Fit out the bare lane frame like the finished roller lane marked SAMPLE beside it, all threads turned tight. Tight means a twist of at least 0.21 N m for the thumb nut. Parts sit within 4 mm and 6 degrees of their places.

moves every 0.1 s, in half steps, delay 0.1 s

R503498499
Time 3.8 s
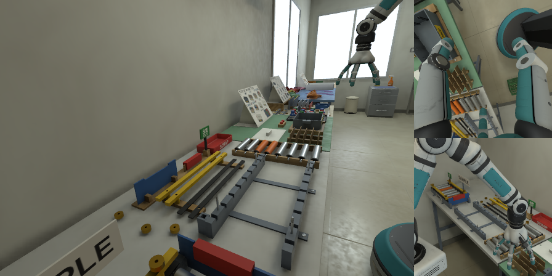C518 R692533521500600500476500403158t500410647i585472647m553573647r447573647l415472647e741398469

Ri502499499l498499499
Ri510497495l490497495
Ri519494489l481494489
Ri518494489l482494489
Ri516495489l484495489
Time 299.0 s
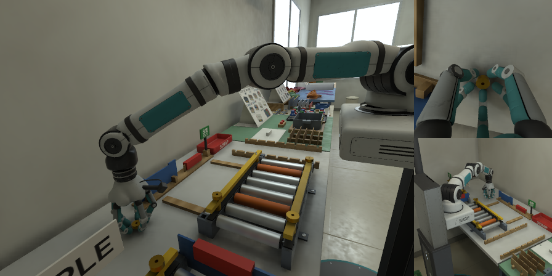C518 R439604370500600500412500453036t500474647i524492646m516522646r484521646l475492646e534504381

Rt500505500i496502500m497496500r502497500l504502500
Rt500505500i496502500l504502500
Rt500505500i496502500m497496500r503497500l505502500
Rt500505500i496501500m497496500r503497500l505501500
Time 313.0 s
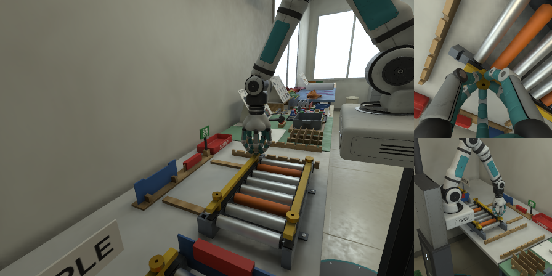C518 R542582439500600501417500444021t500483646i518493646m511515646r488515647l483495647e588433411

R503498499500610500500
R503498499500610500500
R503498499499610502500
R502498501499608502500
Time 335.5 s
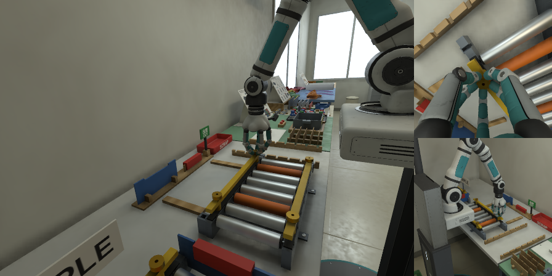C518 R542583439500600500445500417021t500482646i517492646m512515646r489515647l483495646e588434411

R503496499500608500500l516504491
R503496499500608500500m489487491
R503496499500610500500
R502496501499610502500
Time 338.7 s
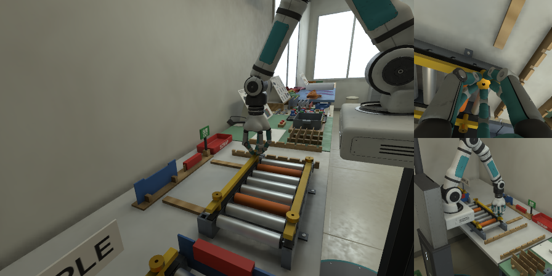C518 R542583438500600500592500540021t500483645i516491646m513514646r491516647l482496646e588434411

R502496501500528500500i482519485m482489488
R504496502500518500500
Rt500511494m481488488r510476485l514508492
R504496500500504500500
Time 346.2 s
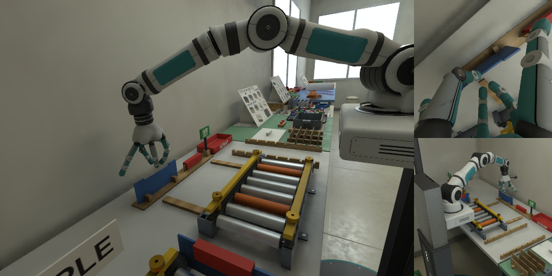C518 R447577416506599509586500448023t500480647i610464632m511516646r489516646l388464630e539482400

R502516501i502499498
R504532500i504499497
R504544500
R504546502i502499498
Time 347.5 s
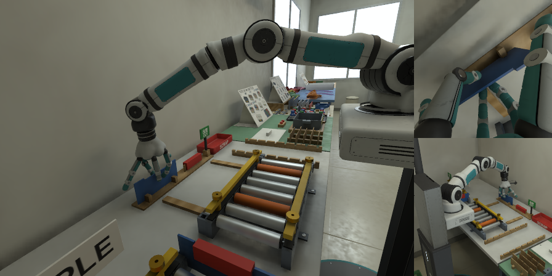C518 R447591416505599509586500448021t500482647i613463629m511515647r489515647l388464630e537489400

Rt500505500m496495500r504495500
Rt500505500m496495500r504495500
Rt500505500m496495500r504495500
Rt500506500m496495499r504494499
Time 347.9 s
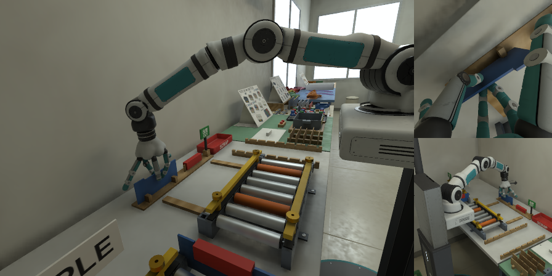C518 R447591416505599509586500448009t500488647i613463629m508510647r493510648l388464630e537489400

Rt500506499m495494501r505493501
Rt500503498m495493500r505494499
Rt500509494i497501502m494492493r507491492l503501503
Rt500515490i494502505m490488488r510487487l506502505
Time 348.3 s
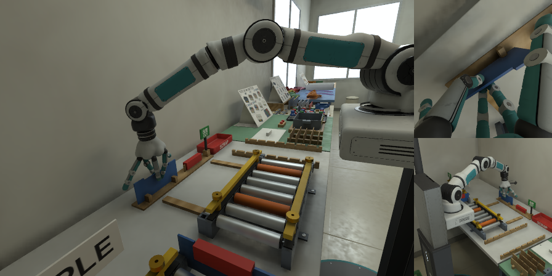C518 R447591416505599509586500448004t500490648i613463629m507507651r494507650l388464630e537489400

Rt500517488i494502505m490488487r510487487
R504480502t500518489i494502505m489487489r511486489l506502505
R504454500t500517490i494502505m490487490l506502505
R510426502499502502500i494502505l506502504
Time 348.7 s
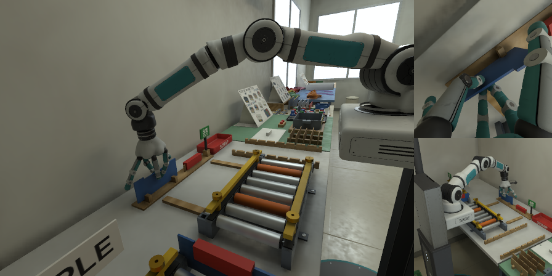C518 R447589416505599509586500448002t500492646i606465635m506507648r494507648l394466635e537488400

R520404504499506502500t500516490i494502504l506502504
R546408510499516502500i494502504l507502504
R578434515499528502500i494502504l507502504
R602464521497536501500i493502504l507502504
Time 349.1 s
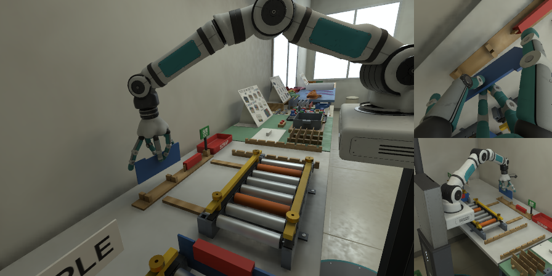C518 R453572417505600508581501441002t500492646i598468640m506508648r494508648l402468641e543473400

R610478522497538501500i495502503l507502504
R612484523498540499500
R614486524498540499500i497501501
R614488524498540499500
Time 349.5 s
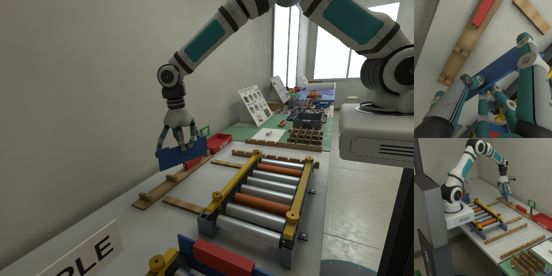C518 R476568422505600505561501421002t500492646i593470644m506508648r494508648l410471645e557454402

R612486523500540500500
R612486523500540500500t500517489i498501501
R612486523498540499500
R612488523499540497500
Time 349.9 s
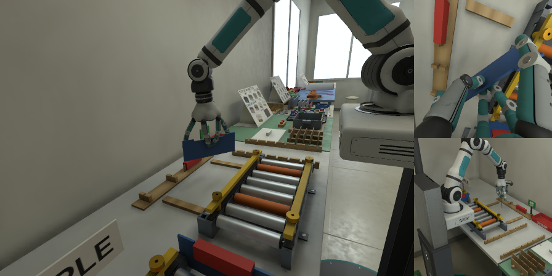C518 R500566427506600503535501406002t500492646i590471645m506508648r494508648l410471645e572441404

R612488523499540497500
R612486523499538497500
R614486524499540497500
R611486525499540497500
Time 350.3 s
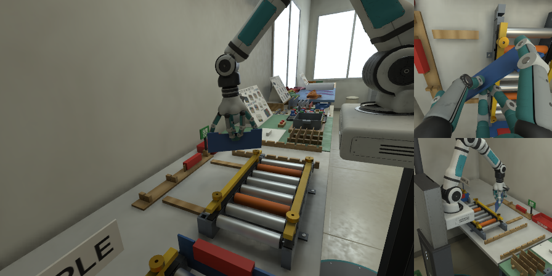C518 R523563431507600500507500400002t500492646i589471645m506508648r494508648l410471645e587433404

R611488525499540497500m490487491r510485489
R612488523499540497500
R612488523501538498500
R612486523502538496500
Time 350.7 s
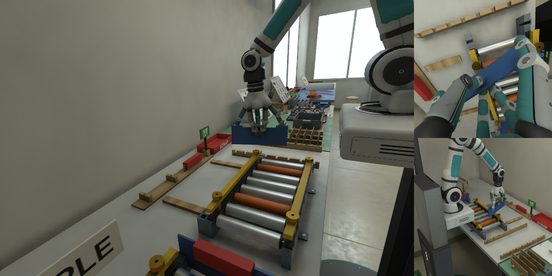C518 R547561436507600497477499403002t500493646i589471645m506508648r494508648l410471645e602427402

R612486523500540496500
R597504521500534496500
R571534517500524496500
R541558511500514496500
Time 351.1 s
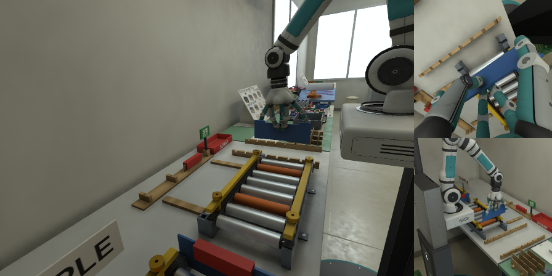C518 R568561440508600495452499412002t500493646i589471645m506508648r494508648l410471645e614425397

R515570506501506498500
R503568503
R502556501t500518488m491487491
R503536499
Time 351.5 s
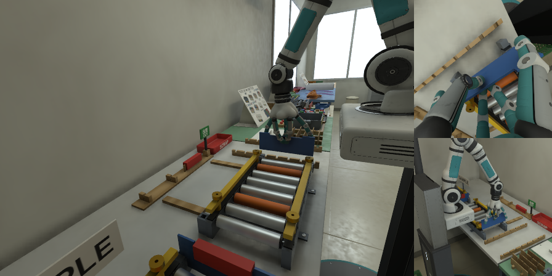C518 R571576441509599494448500415002t500493646i589471645m506508648r494508648l410471645e606427406

R501514498
hold
R502496501
hold
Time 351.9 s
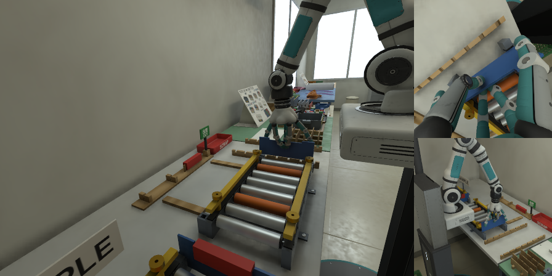C518 R571579441509599495448500415002t500493646i589471645m506508648r494508648l410471645e602429410

R503500503496500500500
R502502505491500501500
R500506504488502502500
R498510504
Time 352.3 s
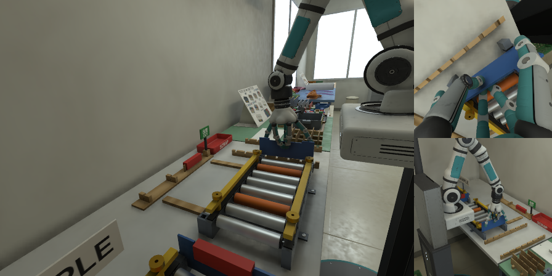C518 R571580442508599491448496415002t500493646i589471645m506508648r494508648l410471645e601429411

R501514503
R499514502
R502518501501500503500
R505522498504500506500
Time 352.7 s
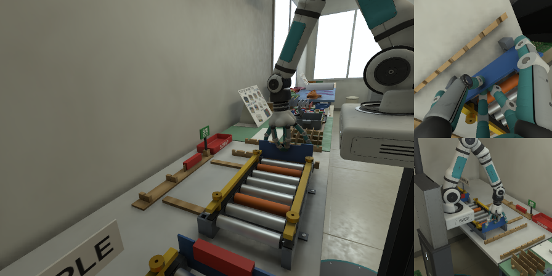C518 R571583442508599488448494415002t500493646i589471645m506508648r494508648l410471645e599431415

R508526497504500506500
R505526498
R503518499
Rt500518487m491488491r510486489
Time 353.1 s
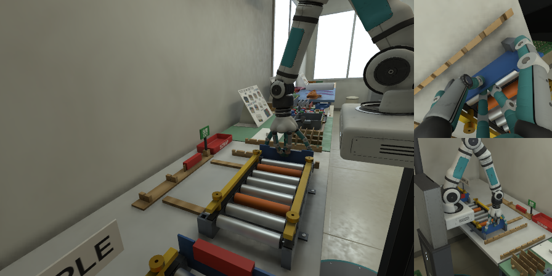C518 R572589442505599490448494415002t500493646i589471645m506508648r494508648l410471645e596433419

hold
hold
R502502501t500509494m495494496r505492495
Rt500499500m500499500r500499500
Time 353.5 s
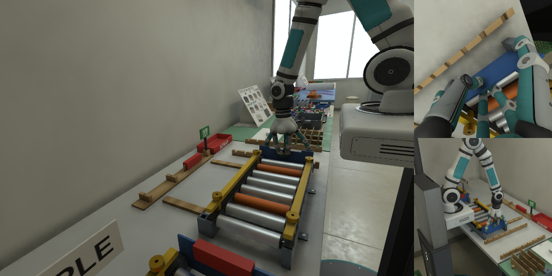C518 R572589442505599490448494415002t500493645i589471645m506509648r494509648l410471645e595433419

Rm501500500r499500500
Rt500499500
Rm500500499r500500499
Rt500499500m500501499r500501499
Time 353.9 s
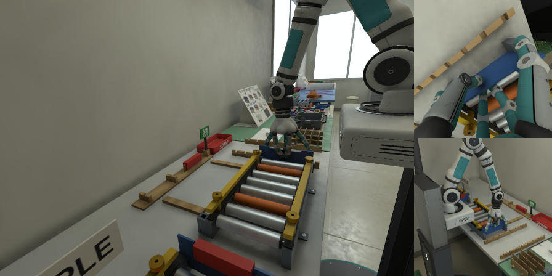C518 R572590442505599490448494415006t500491646i589471645m508510649r493510649l410471645e595433419

Rt500495500i502499499m503504499r497504499l498500499
Rt500490500i512496493m504506499r496506499l488496493
Rt500488500i513496492m505507499r495507499l484495490
Rt500489500i513496492m505508499r494508499l485495490
Rt500491501i511496492m505508500r494507500l488496491
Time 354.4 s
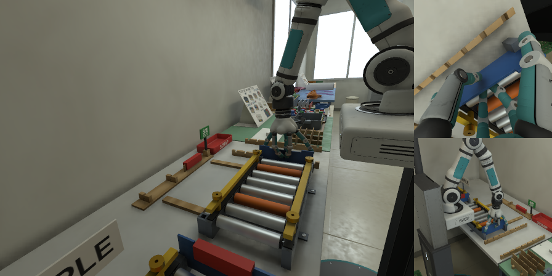C518 R572590442505599490448494415020t500482646i598468640m511515647r490515647l401468640e595433420

Ri509497493m504505500l492497493
Ri508497494r498503500
Rt500499500l498499498
R500484500500498500500i503499497l496499496
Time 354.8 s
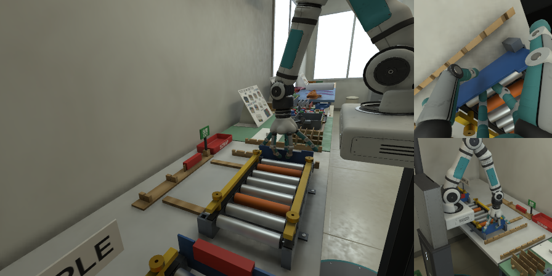C518 R572590442505599490448494415037t500473647i609464632m516521647r484521647l390464632e595433420

R496460500500496500500l496499496
R474446504501488503500
R443446511503474503500
R416456519503460503500l498499498
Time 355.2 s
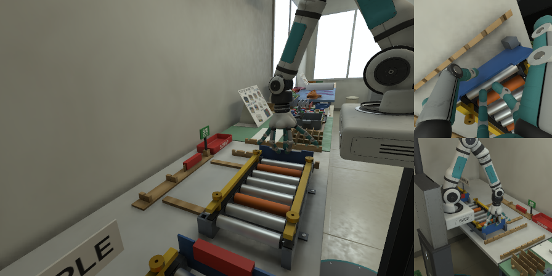C518 R569583442505599491451494413038t500473647i612463629m516522647r484522646l390464632e599430414

R401472524503452503500
R395484523501450503500
R395486523503450503500l496499496
R395486523503450503500
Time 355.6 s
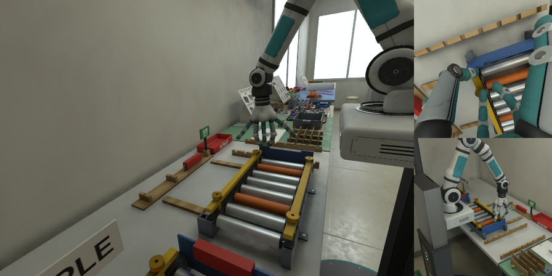C518 R549576447505600495482496402038t500473647i612463629m516522647r484522646l390464632e593432413

R397486522503450503500
R397486522504450502500
R397484522504450502500
R397484522504452502500
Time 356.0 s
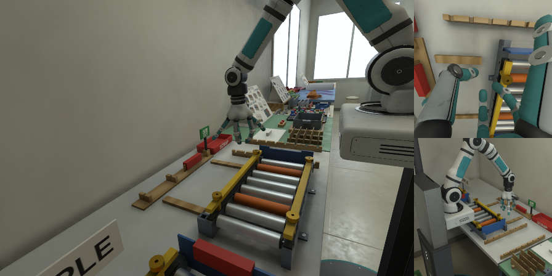C518 R526574452506600499520498402038t500473647i612463629m516522647r484522647l389464631e583437415

R397486524504452502500
R397486524503450499500
R395486523503450499500
R397486522504450500500
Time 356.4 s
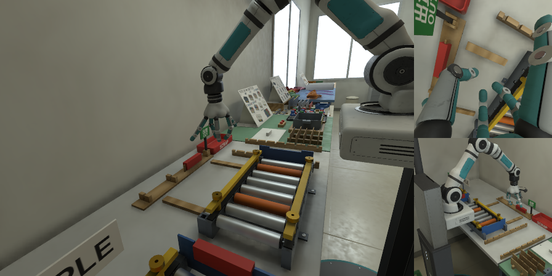C518 R504571456506600503554500416038t500473647i612463629m516522647r484522647l389464631e571445417

R397486522504450500500
R409500520503456499500
R426528517503464499500
R453554513502476501500
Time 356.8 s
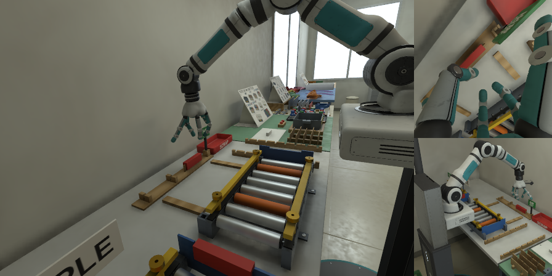C518 R482569461506600508580500440038t500473647i612463629m516522647r484522646l389464631e559457419

R480568507
R499564502
R503554499
R503534499
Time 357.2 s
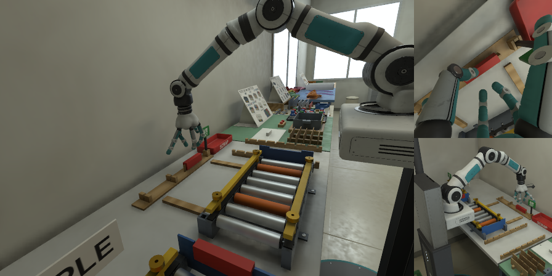C518 R475582463506599509586500449038t500473647i612463629m516522647r484522646l389464631e552468422

R502516501500500500500
hold
hold
hold
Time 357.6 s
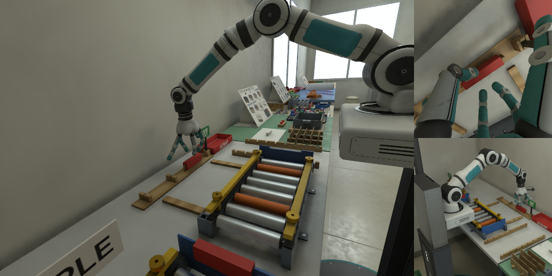C518 R475587463506599509586500449038t500473647i612463629m516522647r484522646l389464631e551470422

R504512500
R504530500
R504540500
R502540501
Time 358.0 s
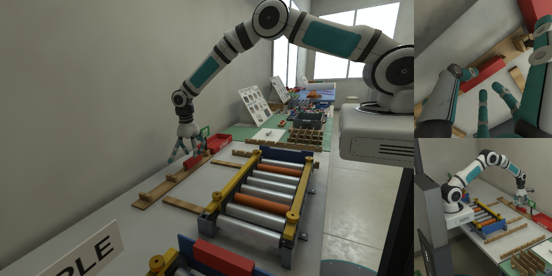C518 R475591463506599509586500449038t500473647i612463629m516522647r484522646l389464631e550472422

R504536502
R504526502
R504514500
hold
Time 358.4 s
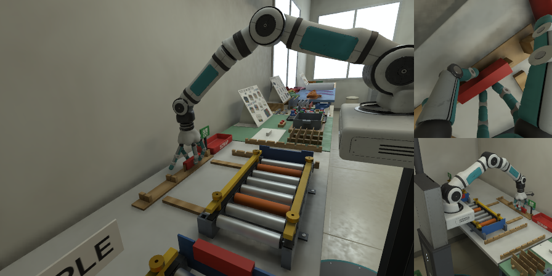C518 R475599463506599509586500448038t500473647i612463629m516522647r484522646l389464631e548476423

R502498501
hold
Rt500502500m498498500r501499500l498499498
Rt500506500m497496500r503496500
Rm497496500
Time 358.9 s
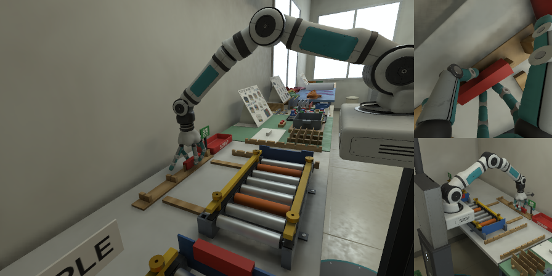C518 R475599463505599509586500449036t500474647i612463629m515521647r485521647l389464631e548477423

Rt500506500m497496500r503496500
Rt500506500m497495500r503496500
Rt500506500m496495500r503496500
Rt500501500m496495500r503496500
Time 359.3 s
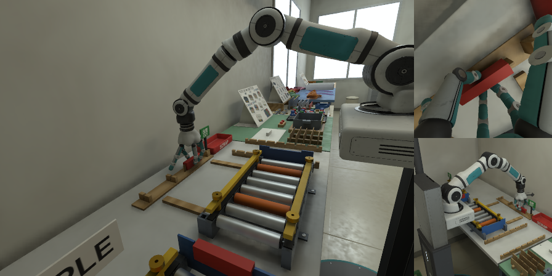C518 R475599463505599509586500449024t500481648i612463629m512516647r488517647l389464631e548477423

Rt500505498m498497498r501498499
Rt500511494i498501502m495492495r504493496l501500501
Rt500517490i496501504m493489492r507490493l504501503
R503494499t500518489i494502505m492487491r508488492l507502506
R503472499t500518490i494502505m492486492l506502505
